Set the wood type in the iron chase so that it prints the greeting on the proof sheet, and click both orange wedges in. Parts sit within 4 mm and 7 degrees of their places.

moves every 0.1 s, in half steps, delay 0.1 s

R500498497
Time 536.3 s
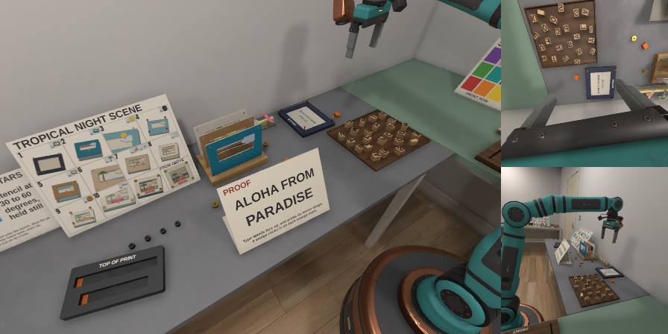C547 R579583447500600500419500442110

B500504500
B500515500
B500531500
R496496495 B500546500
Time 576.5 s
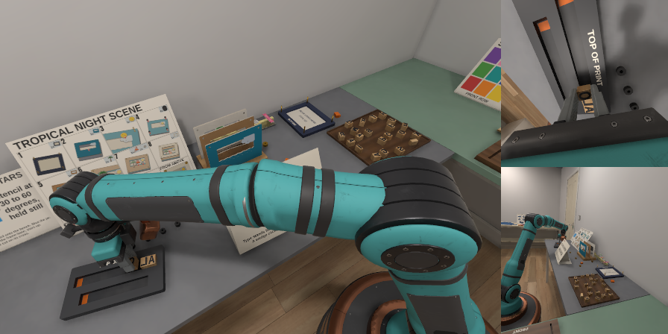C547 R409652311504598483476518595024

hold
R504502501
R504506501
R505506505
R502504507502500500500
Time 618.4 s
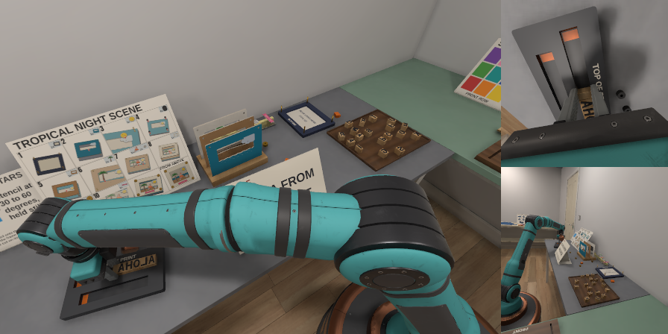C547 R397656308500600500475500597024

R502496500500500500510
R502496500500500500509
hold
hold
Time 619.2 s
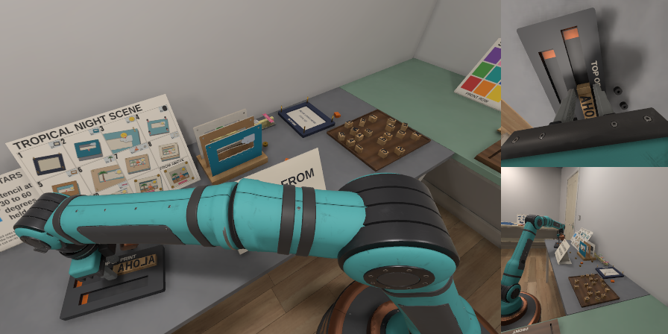C547 R398651309500600500474500597033

R596412565500458500500
R619422580500448500500
R629436590500442500500
R635454592500440500500
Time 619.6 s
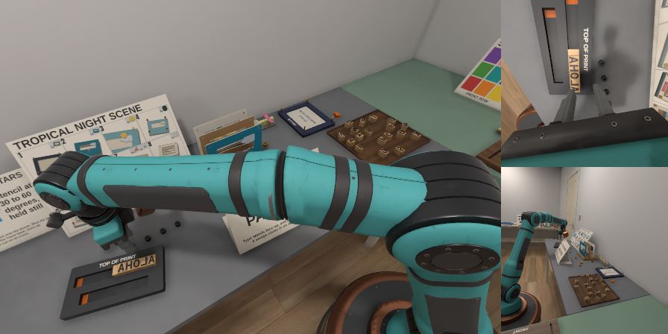C547 R414636320500600499450500587033

R636470591500440500500
R637484591503440500500
R637492590503440500500
R636496590501440499500
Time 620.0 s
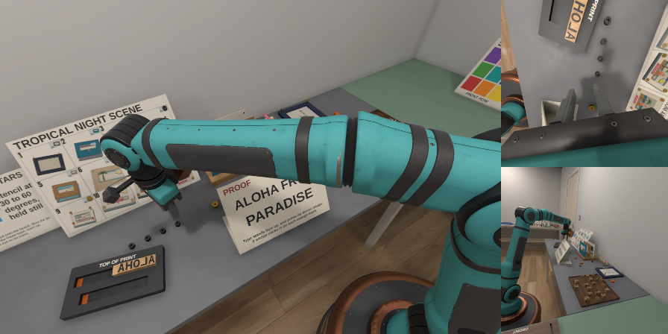C547 R438631336500600499422500563033

R636496589500440500500
R637498589500440500500
R640498588502440499500
R639498587502440499500
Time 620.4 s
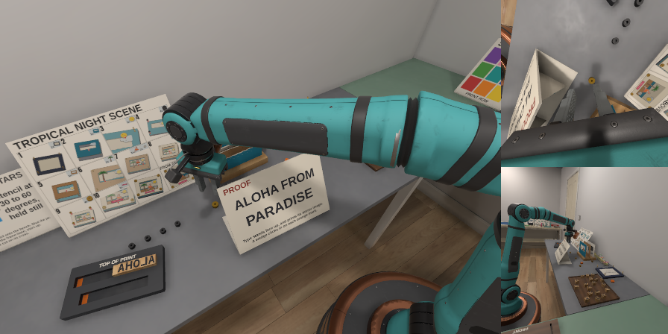C547 R462631352500600499405500530033

R639498587502440499500
R640498586502440500500
R641498586502440500500
R642496583502440500500
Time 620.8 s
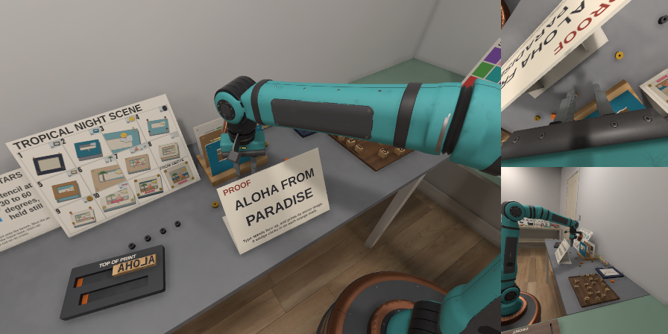C547 R486631368500600499400500493033

R642496583500440500500
R642496581500440498500
R642498582501440498500
R642498580503440499500
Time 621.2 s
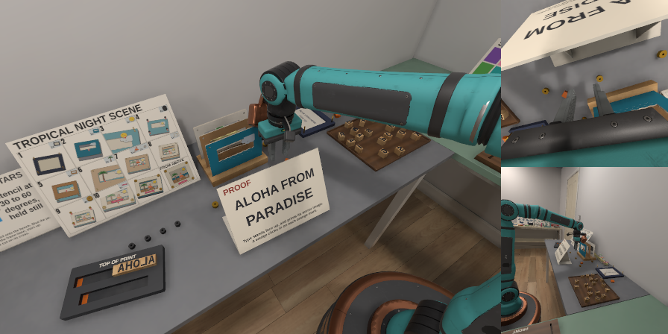C547 R511631382500600499410499457033

R643498580503440499500
R643498577501440498500
R644498576501440498500
R644498575501440499500
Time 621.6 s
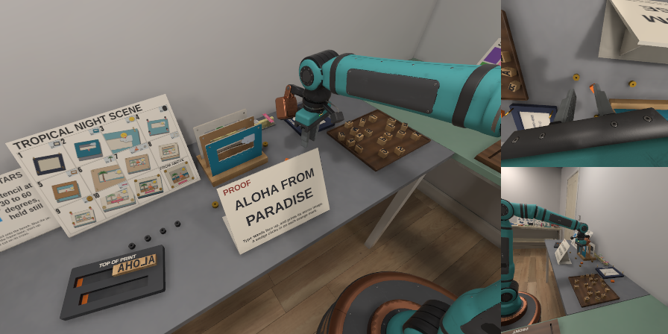C547 R537631396500600500431499427033

R646498574502440499500
R647498575502440499500
R647498574501440497500
R646498574499440498500
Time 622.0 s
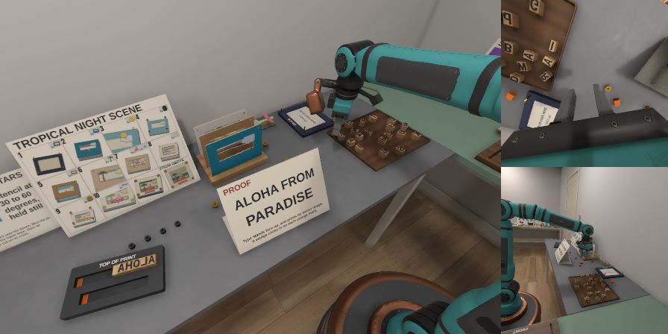C547 R562631409499600500462500407033

R646498572499440498500
R648498572500440500500
R649504572502440498500
R648514570502440498500
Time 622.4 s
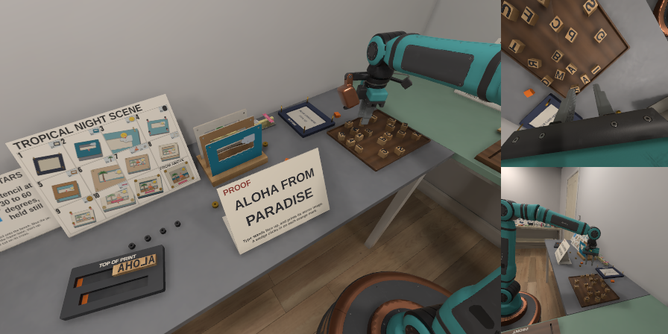C547 R588631422499600499499499400033

R646534569502440498500
R644556569500442498500
R631572563500446498500
R607578552501456498500
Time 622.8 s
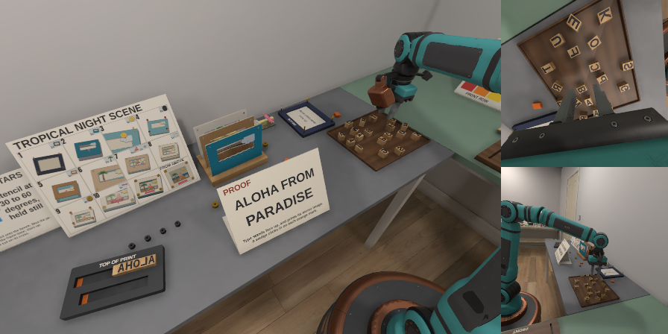C547 R614638434499600500535500406033

R573570533501470498500
R540554518501484498500
R514534508
hold
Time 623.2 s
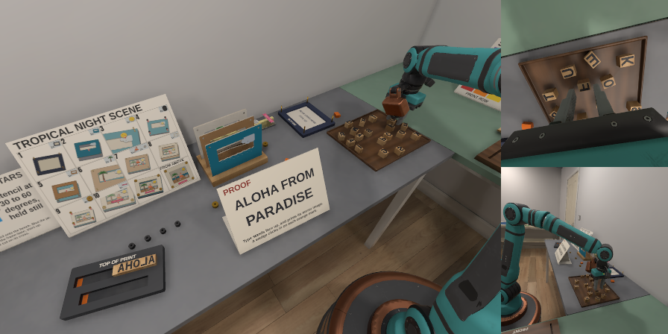C547 R627650440500600499551500414033

hold
R499498497
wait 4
R498498496
R496498495
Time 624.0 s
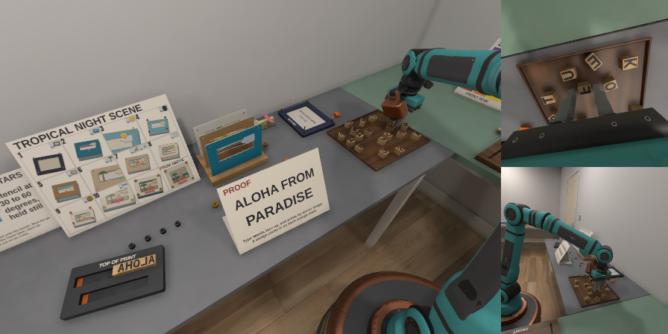C547 R627651440500600500551500414033

hold
hold
hold
R499510497
R498522496
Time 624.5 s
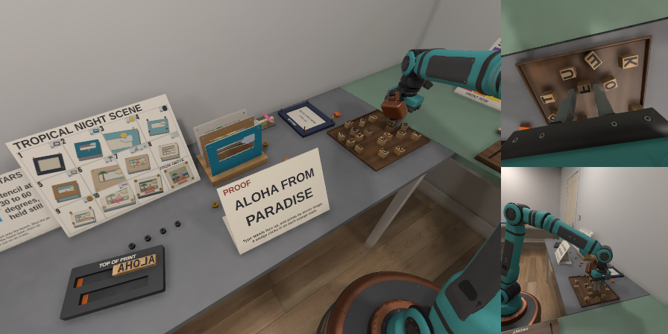C547 R626651440500600500551500414033

R498528496
R498522499
hold
R499504497
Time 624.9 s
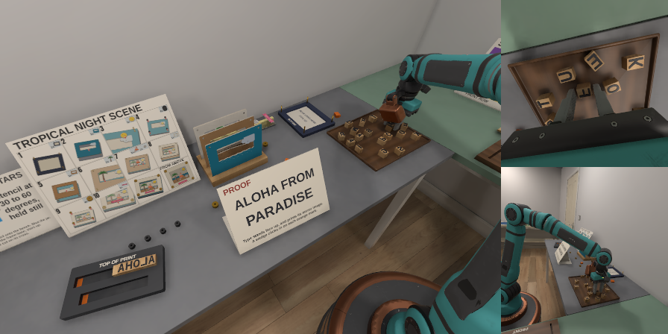C547 R626656440500600500551500414033

hold
R499498497500500500467
hold
hold
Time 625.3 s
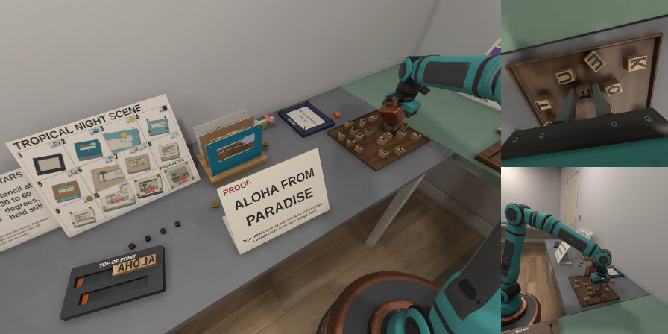C547 R626657440500600500551500414025

hold
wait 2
R492462493500504500500
R481426489500508500500
R450400475503520499500
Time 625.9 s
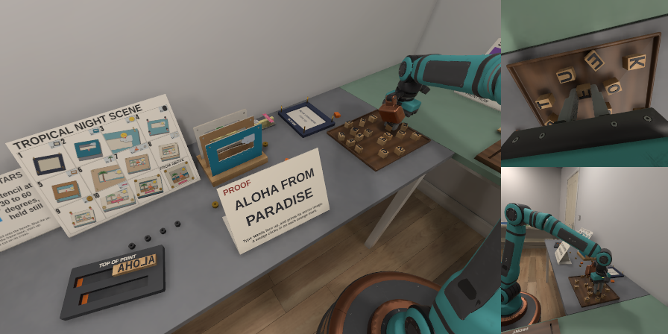C547 R625654440500600499550499413024

R419402461503532499500
R387416445502544501500
R369428436504552502500
R361444432503556503500
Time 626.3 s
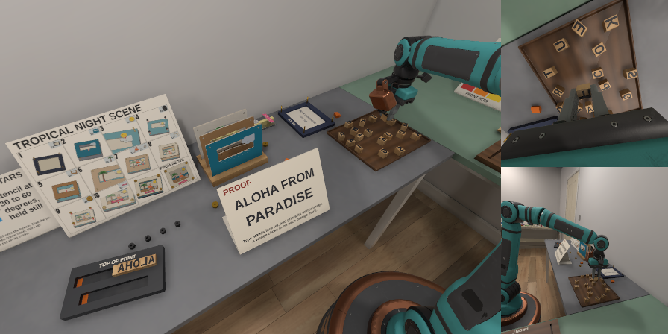C547 R611638433501600501531500405024

R357460431504556501500
R358476431502556502500
R356488430502556502500
R359496429502558502500
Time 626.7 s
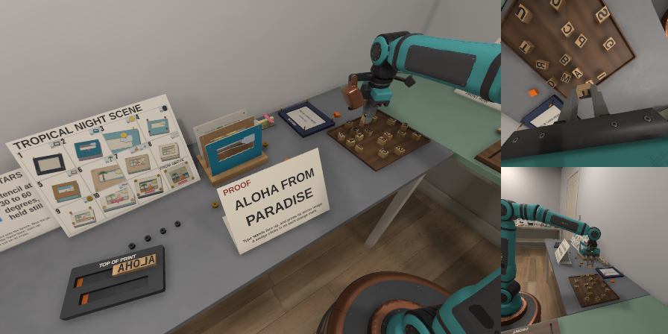C547 R586631421501600503497503400024

R358498429504558500500
R358498429504558499500
R359498428504556501500
R359498428503556501500
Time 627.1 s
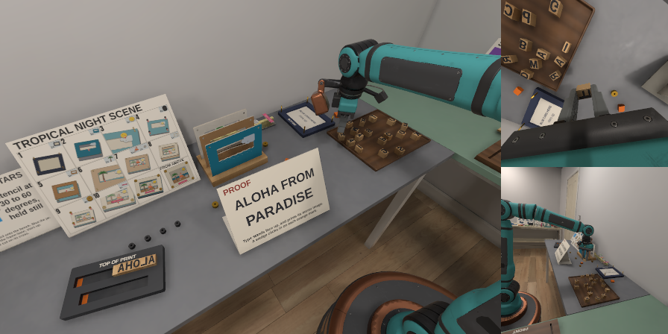C547 R561631409503600504462505408024

R360500426503556501500
R359500426502558499500
R360500424502558499500
R361500424502558499500
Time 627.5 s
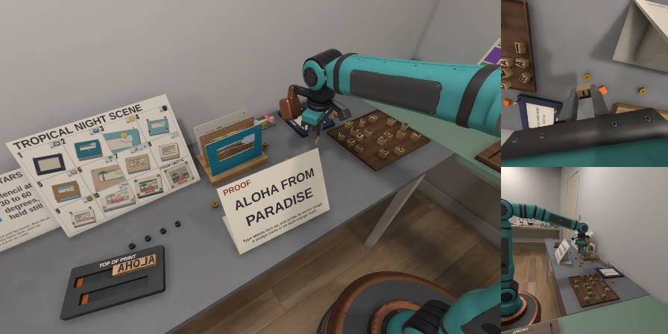C547 R536631396505600505433507426024

R361500424501556499500
R364500423501556498500
R362500421500556500500
R363500421500558500500
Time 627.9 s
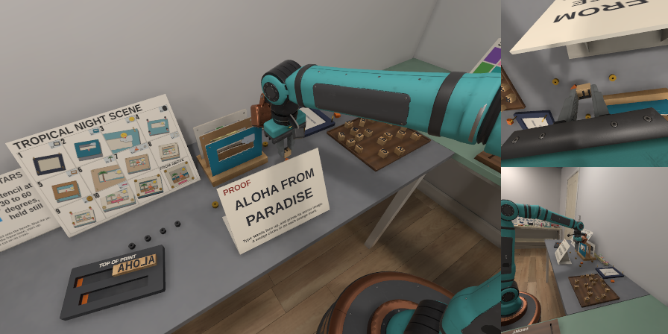C547 R512631383509600504412509454024

R363500420500558500500
R365500421501558498500
R366500419501558498500
R366500418500558498500
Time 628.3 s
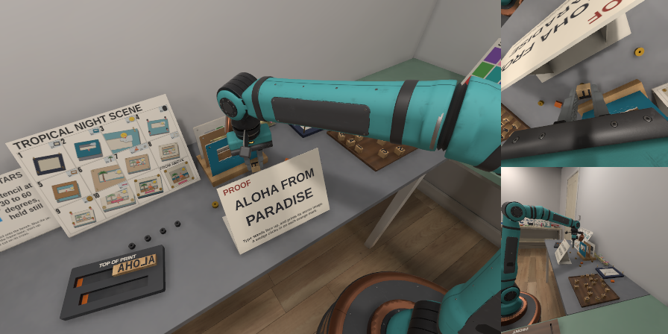C547 R487631369510599501401511488024

R366498417498558498500
R367500415498556498500
R367500416498556498500
R368500415498556498500
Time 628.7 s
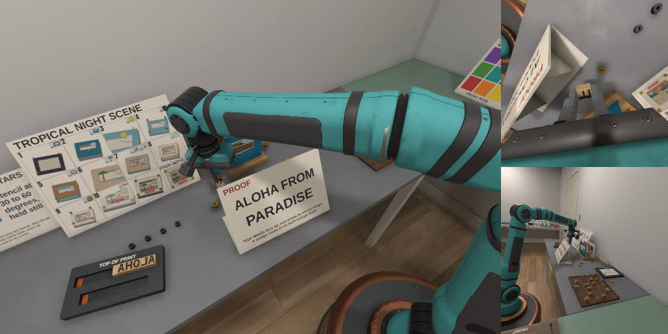C547 R464631354512599498403512522024

R368500414498558499500
R370500414497558499500
R370500413497558499500
R372498413497556499500
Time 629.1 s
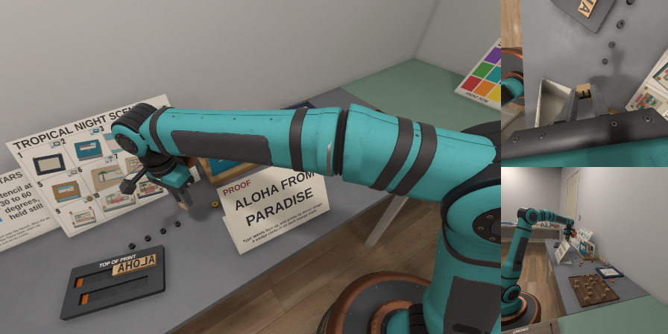C547 R440631339512599493417514554024

R372500412497556500500
R372512413497558500500
R372526411496558499500
R372550413496558499500
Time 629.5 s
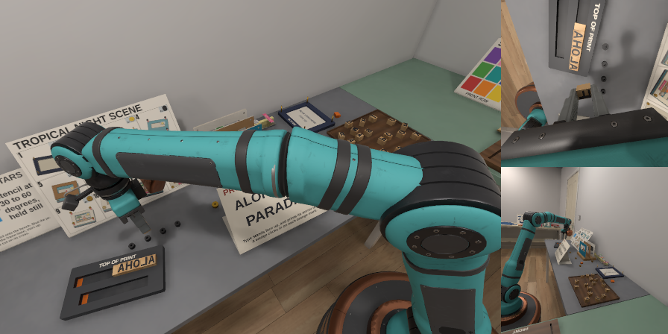C547 R417632323509599488441515580024

R377566415496554499500
R396578428497546501500
R420578444497536501500
R454564468497522501500
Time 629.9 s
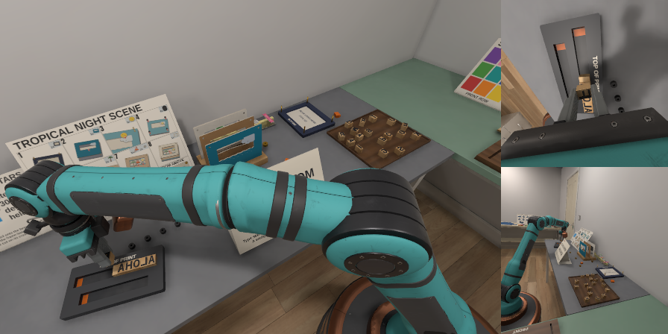C547 R396644309506599484469517594024

R479544485
R495522497
hold
R502500500
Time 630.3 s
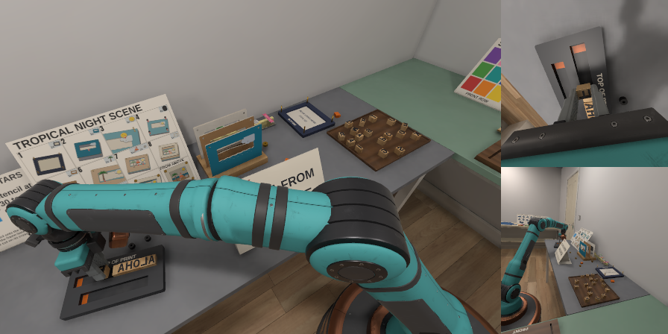C547 R392651306505598483476518595024

hold
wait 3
R506496502
hold
hold
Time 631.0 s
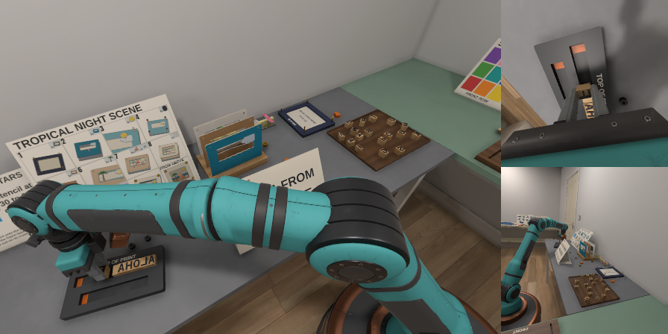C547 R392652306505598483475518595024

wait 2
R504502499
R504506501
R505506505
R502502507502500501500
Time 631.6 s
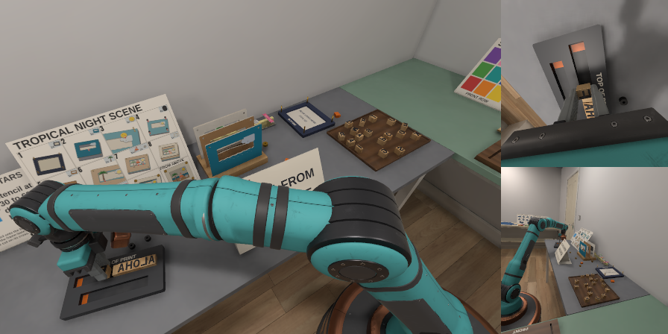C547 R392652306505598483475518595024

R505502505510500503500
R506504500517500505500
R509508498525500507500
R509510496527500507500
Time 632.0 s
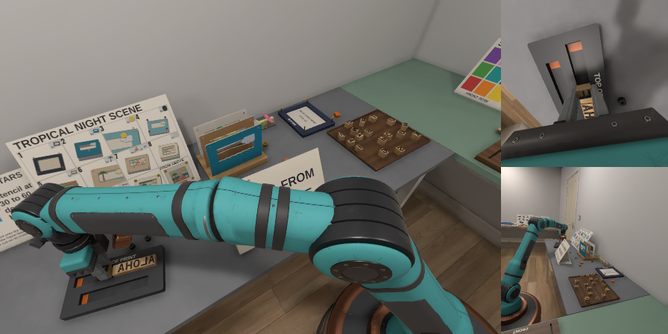C547 R393654307504599487475513596024

R507506496519500505500
hold
hold
hold
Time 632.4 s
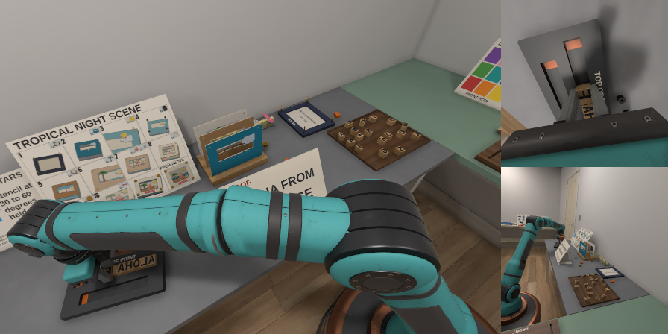C547 R394655307500600500475500597024

R502498499499500502510
R502496499499500502509
hold
R502496500
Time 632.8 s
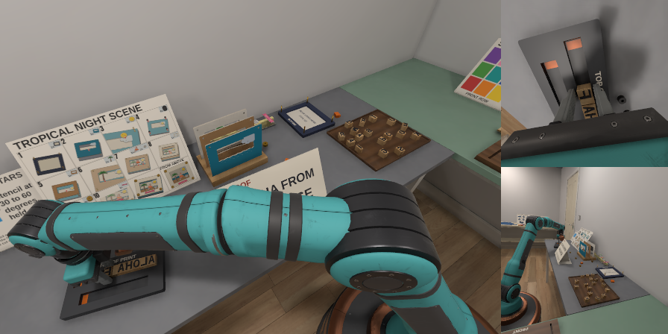C547 R394656307500600500475500597033

R505480503500502500500
R512446509
R531414524500504500500
R559402546500506500500
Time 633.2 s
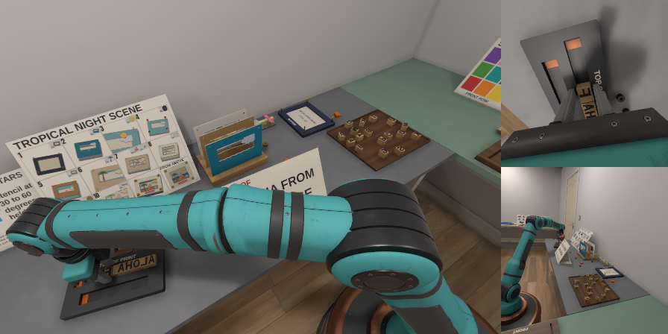C547 R394653307500600500476500597033

R586410569500508500500
R606422584500510500500
R616438595500512500500
R621454598500514500500
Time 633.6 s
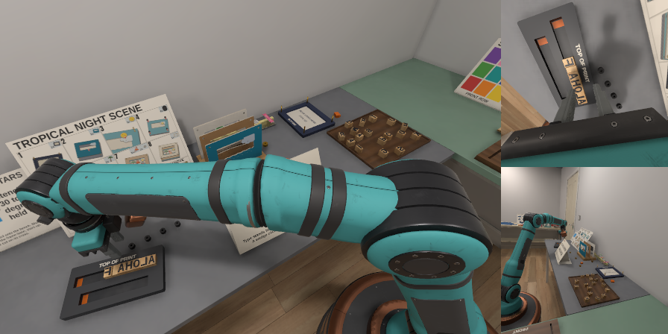C547 R407637318500600499480501598033

R622470600502514498500
R622484598502514498500
R622492597502512498500
R624496595500512500500
